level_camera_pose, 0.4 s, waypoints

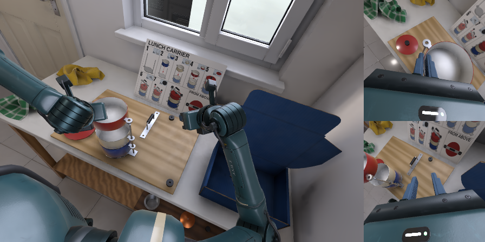R 79 404 383, -28 70 65, 92 1 39, 36. L -236 429 379, -23 71 67, 94 -1 33, 7. Base. Camera 1387, 11 74 66, 99 -14 0
R520601346472570565592501539036 L441607345477571567594499533007 B500500500

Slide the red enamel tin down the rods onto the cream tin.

L441609345478571567594499533000
